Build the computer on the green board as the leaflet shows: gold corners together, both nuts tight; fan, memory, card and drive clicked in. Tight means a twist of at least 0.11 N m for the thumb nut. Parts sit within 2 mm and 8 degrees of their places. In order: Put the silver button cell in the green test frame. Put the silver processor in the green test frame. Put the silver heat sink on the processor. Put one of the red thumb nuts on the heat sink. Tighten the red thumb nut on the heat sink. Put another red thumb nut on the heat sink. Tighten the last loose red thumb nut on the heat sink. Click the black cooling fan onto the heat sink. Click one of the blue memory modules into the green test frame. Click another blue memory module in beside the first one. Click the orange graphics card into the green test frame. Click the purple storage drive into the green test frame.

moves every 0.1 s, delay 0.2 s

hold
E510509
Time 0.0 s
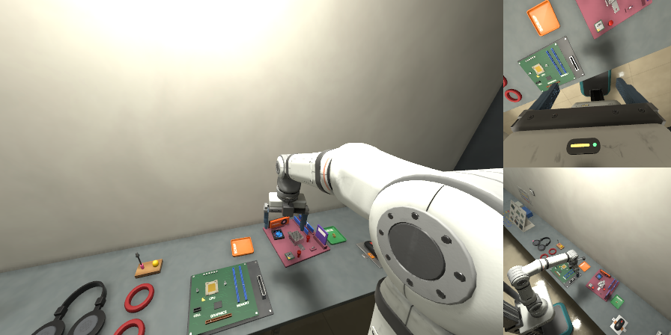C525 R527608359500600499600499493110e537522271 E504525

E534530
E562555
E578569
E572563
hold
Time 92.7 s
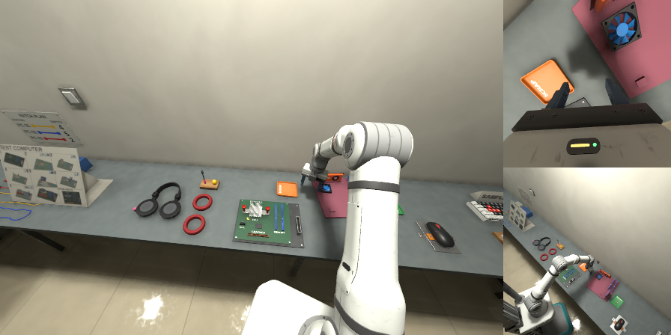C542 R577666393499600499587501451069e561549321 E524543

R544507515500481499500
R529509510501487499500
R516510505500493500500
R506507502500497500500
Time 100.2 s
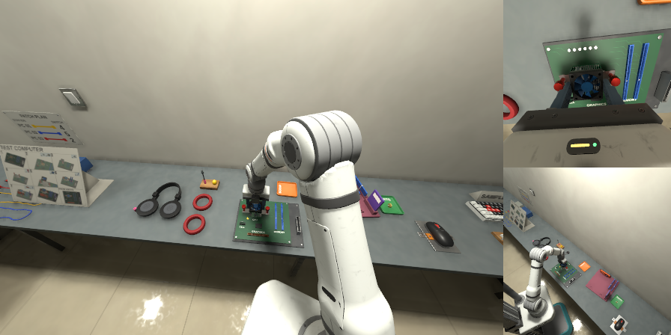C542 R504666363501600499599499489058e525537307 E524543

R500497500
hold
hold
R500497500499500500510
R500497500499500500509
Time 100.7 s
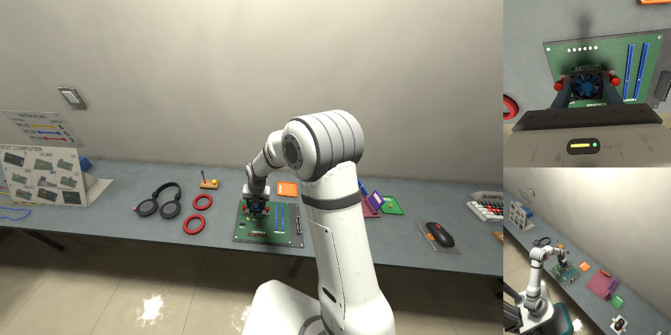C542 R505666362501600499599499489058e525537305 E524543

hold
hold
hold
hold
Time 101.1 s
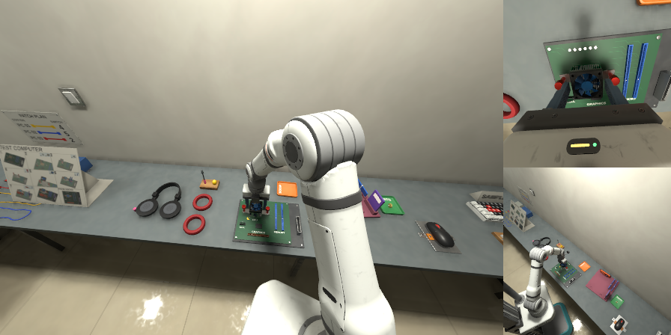C542 R505665363501600499599499489067e525537305 E524543

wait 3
R501494500
R504486501
R516478505
R530476509500499500460
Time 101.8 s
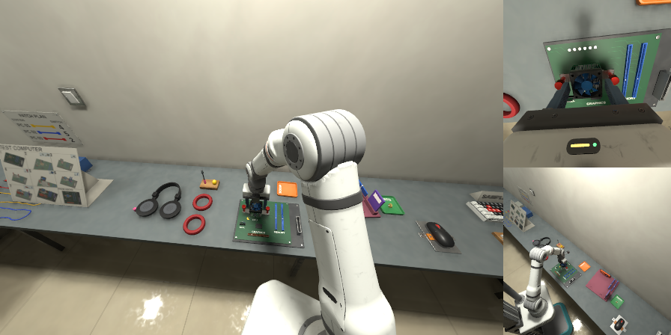C542 R505664363501600498599499489067e525536305 E524543

R546484514500498500460
R557494517500498500460
R563502519500499500460
R565503519500499500500
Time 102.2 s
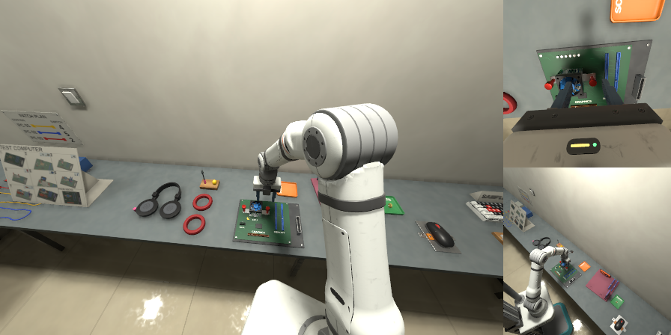C542 R518656367501600499600499491051e532533302 E524543

R564503519501498499500
R564503519
R564504519500498499500
R564504519
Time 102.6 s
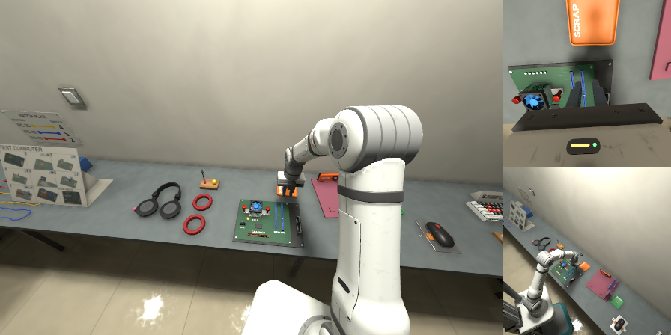C542 R544657374500600499600500493016e544535306 E524543

R564503519500499500500
R564503519501498499500
R564503519
R563503519500498499500
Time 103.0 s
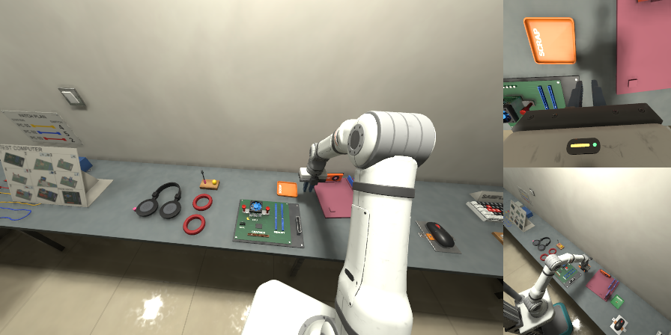C542 R570659382500600499600500495016e556539312 E524543

R563503519
R564503519500499500500
R564503519501499500500
R564503519501498499500
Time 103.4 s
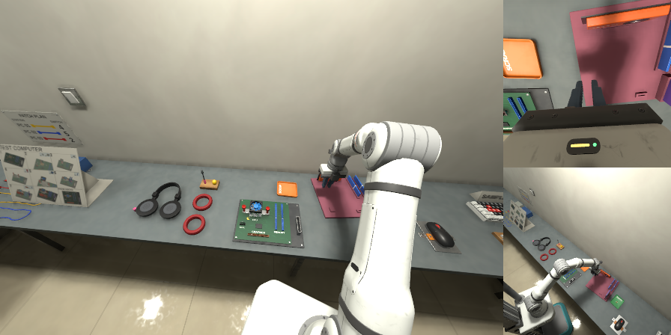C542 R599660390500600498600500497016e573550318 E524543

R563503519501498499500
R562503519
R557504517500499500500
R548506514
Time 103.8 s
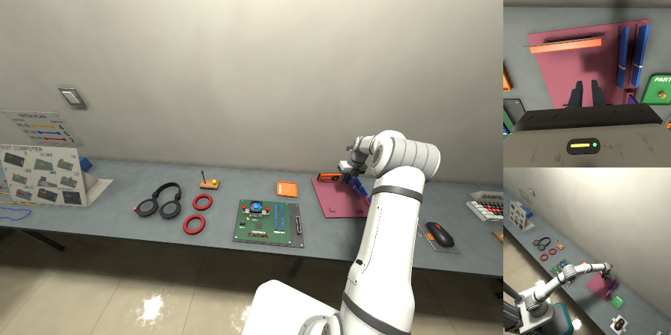C542 R625661398500600499600500500016e586564323 E524543

R532508509500499499500
R518509505501499499500
R506506502
hold
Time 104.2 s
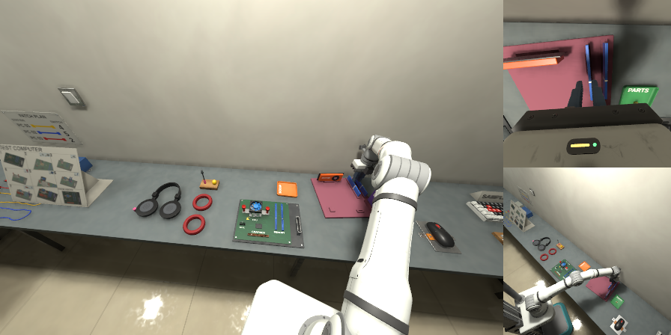C542 R639664402500600499600500501016e593576326 E524543

hold
hold
hold
R500500500
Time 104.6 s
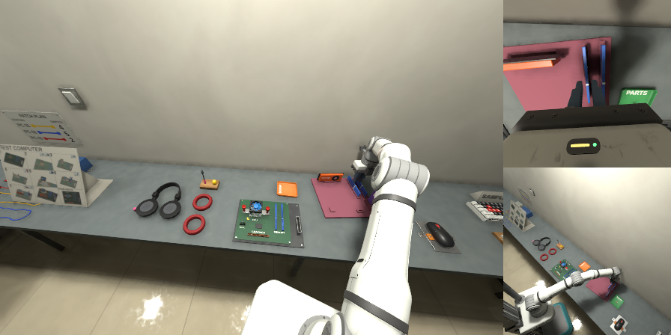C542 R640665402501600500600499501016e594578327 E524543

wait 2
R500505500
R500510500
R500518500499500501500
R500521500
R500520500
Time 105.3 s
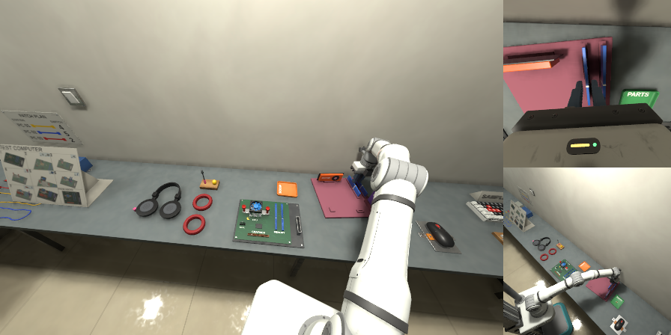C542 R640668402500600499600500501016e594579327 E524543

R500514500
R499508500
hold
hold
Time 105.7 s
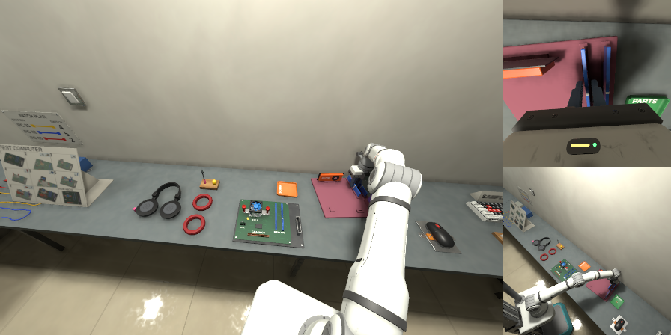C542 R640675403500600499600500501016e595584328 E524543

R500499499500500500484
hold
hold
hold
hold
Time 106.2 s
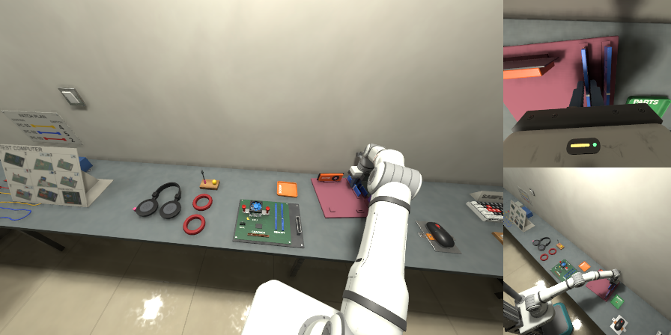C542 R640675402500600499600500501007e595584328 E524543

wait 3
R500492500
R499484500
R496469498
R489460495500501500500
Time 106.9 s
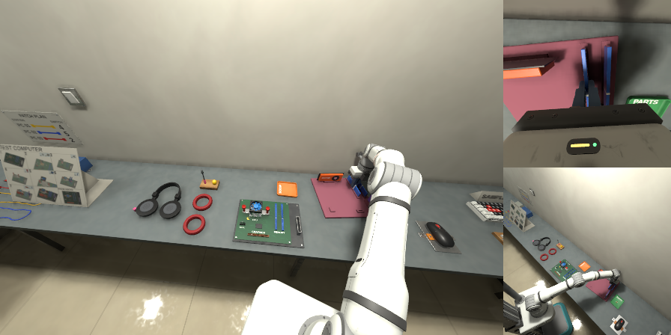C542 R640675402500600499600500501004e595584328 E524543

R476456490
R461463484500501500500
R448477479500501500500
R441491476500502500500
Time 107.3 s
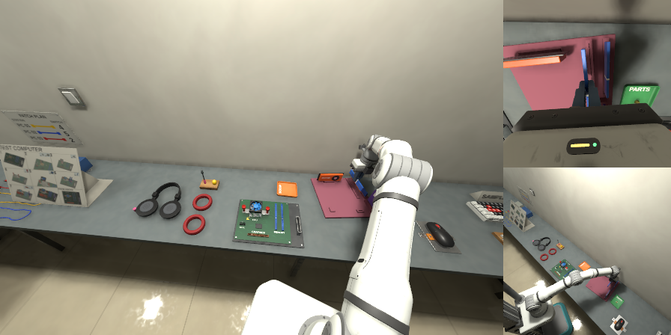C542 R633659400500600499600500500004e589566323 E524543

R437502475
R437506475500502501500
R437508474
R438509474499502500500
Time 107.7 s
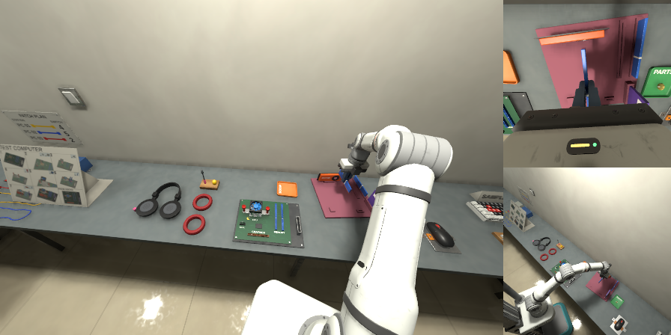C542 R613655392501600500600499498004e579552318 E524543

R438509474499502500500
R438508475
R438508475500502501500
R437508475
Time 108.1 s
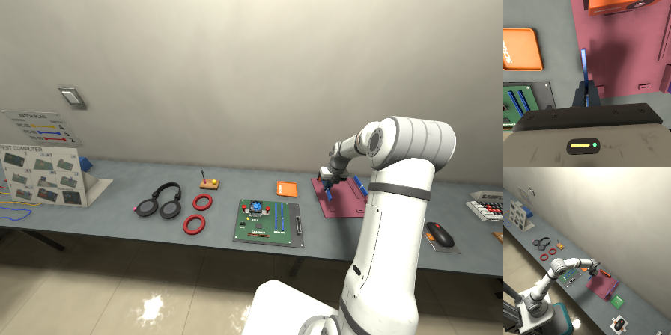C542 R584659380501600499600499495004e563540311 E524543

R437508475500502500500
R438508475
R438508474500502501500
R439508475
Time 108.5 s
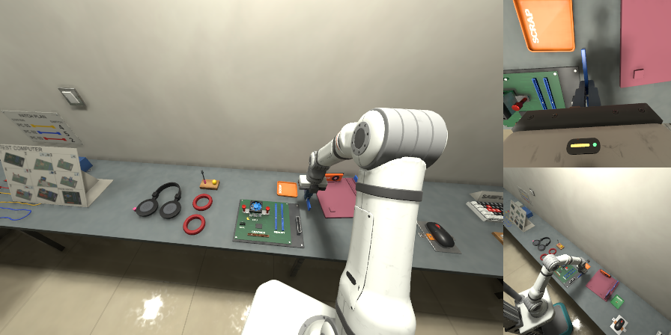C542 R562662371501600499600499493004e554536308 E524543

R444509477500502501500
R452509481
R467510487
R482511493
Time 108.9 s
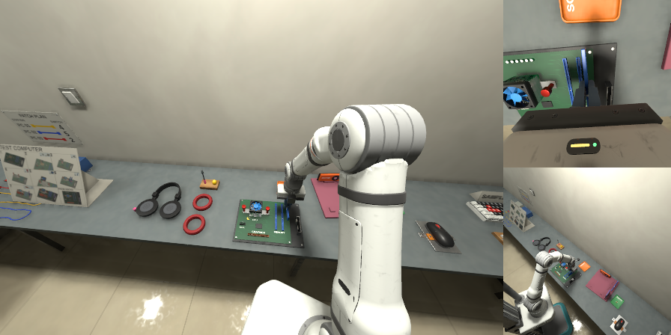C542 R538666362501600500600499491004e542534305 E524543

R494508497
hold
hold
hold
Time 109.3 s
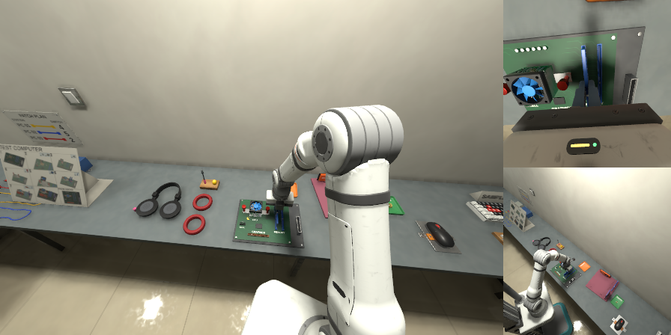C542 R529670358500600500600500490004e537535305 E524543

hold
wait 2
R500502500
R499505500
R499507500
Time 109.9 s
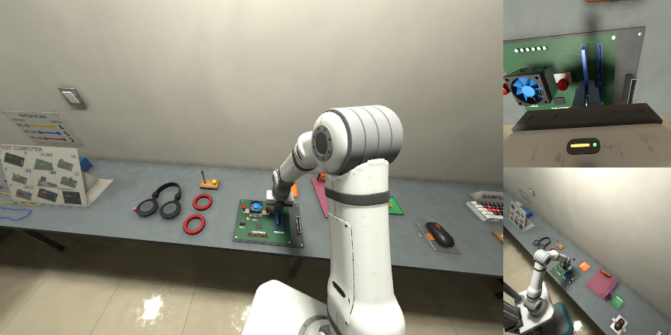C542 R529670358500600500600500490004e537535306 E524543

R499507500499500499500
R500507500
R500508500
R500510500
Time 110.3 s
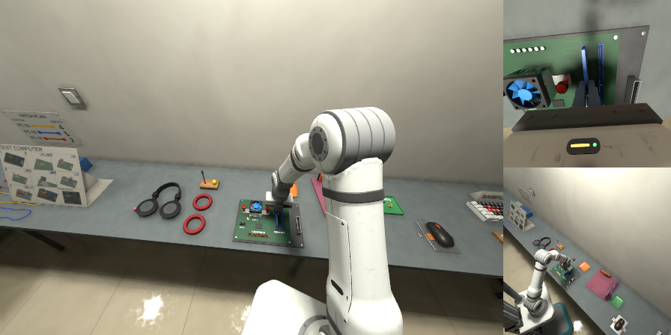C542 R528672358501600499600499490004e536536307 E524543

R500516500
R500519500
R500521500
R500522500
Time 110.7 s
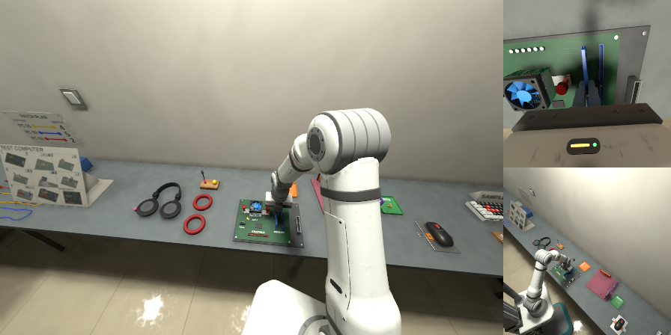C542 R528673359501600499600499490004e536537310 E524543

R500500502
hold
hold
R500501501501500500500
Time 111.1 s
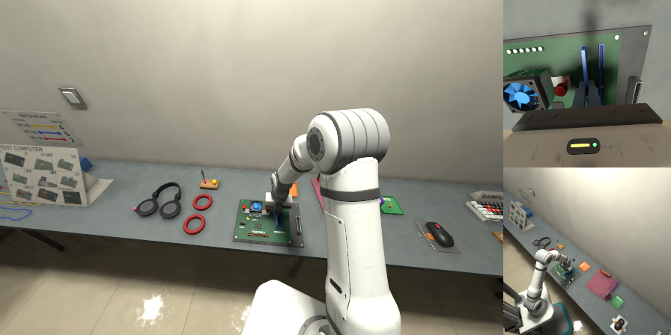C543 R528673358501600498600499490004e536537308 E524543

hold
R500499501
R500498500
R500497500501500501500
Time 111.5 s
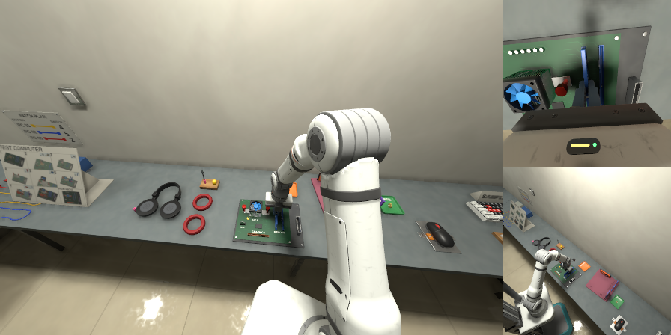C542 R528673358501600499600499490004e536537309 E524543

hold
hold
hold
R500497500
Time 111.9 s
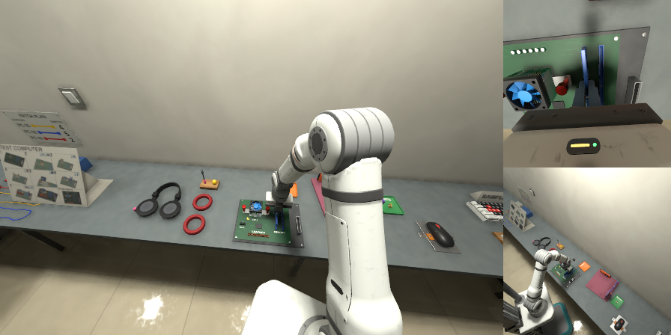C542 R528673358500600500600500490004e536536308 E524543

R500495499
R500493500
R500494500
R500496500
hold
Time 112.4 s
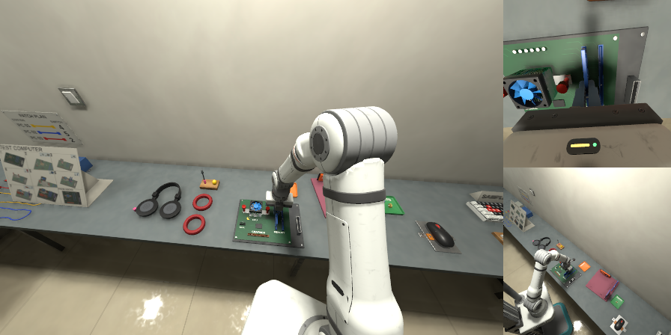C542 R528671358500600500600500490004e537535307 E524543

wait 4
R500499500
hold
hold
hold
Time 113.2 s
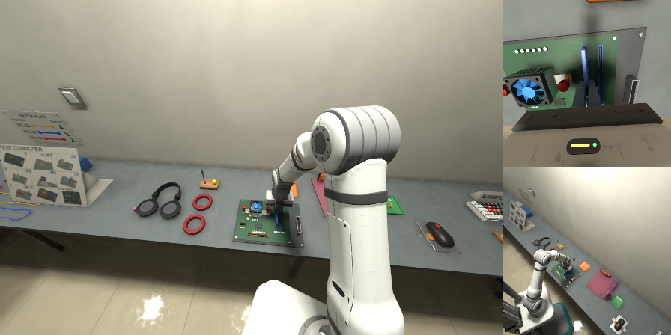C542 R528670358500600500600500490004e537535306 E524543

R500502499
R500505499
R500507498
R500507499500500499500
R500506499
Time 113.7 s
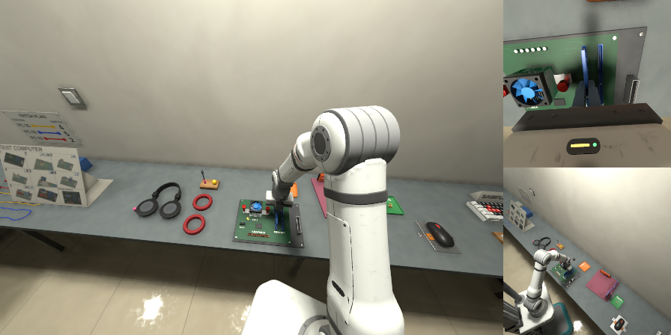C542 R528671358500600500600500490004e537535306 E524543

R500506500
R500505500
R500505500
hold
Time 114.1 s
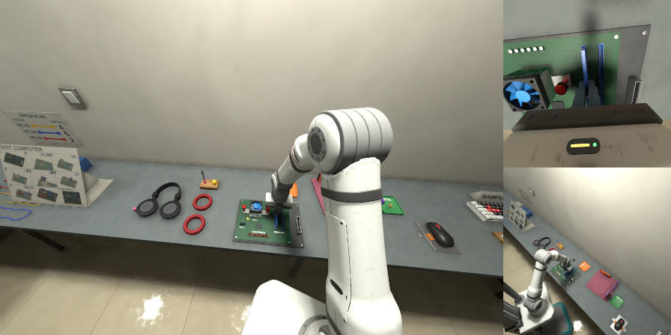C542 R528674358501600500600499490004e536537308 E524543

hold
hold
R500501500500500500510
hold
hold
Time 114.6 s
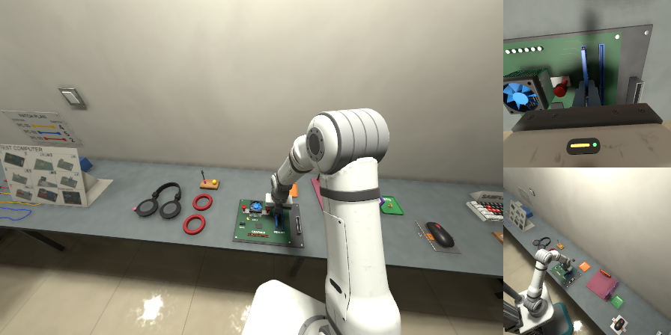C542 R528675358501600500600499490004e536537309 E524543

hold
hold
hold
R500500500
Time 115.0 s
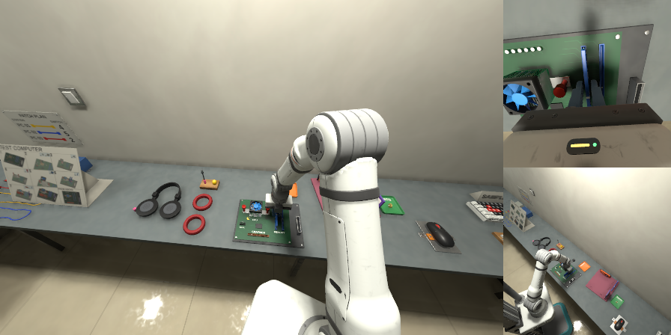C542 R528675358501600500600499490014e536537309 E524543

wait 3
R500492500
R500485500
R500480500
R500482500
R500489500499500501500
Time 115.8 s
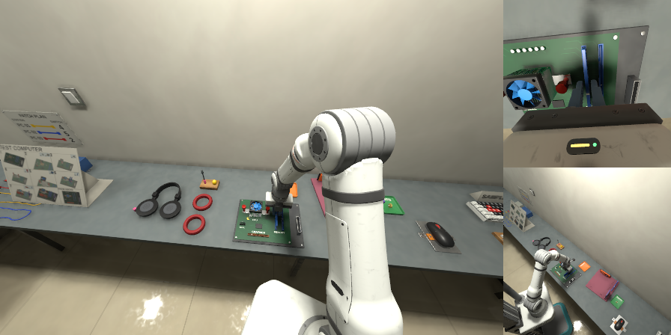C542 R528671358501600500600499490014e536536307 E524543

hold
hold
R500500500500500500485
hold
